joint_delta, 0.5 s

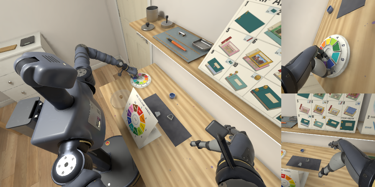R joints 87 55 -36 91 -83 93 -138, 526 -257 526, -8 57 -82, 99 15 0, 96, tips 15 -12 123, 21 106 124, 4 106 125, -13 107 122, -28 104 102. L joints 85 100 -124 96 -64 13 123, 372 567 32, 10 19 -98, -92 39 -1, 21, tips 15 -21 124, 15 -70 125, 7 -45 63, -10 -43 56, -22 -42 51. Torso joints 709. Camera 331 -353 915, 5 63 -78, 98 -20 -10

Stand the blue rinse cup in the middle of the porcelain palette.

Rt500500500 L475513556520451530546520t500514500i500485500m500502508r500503508l500503506
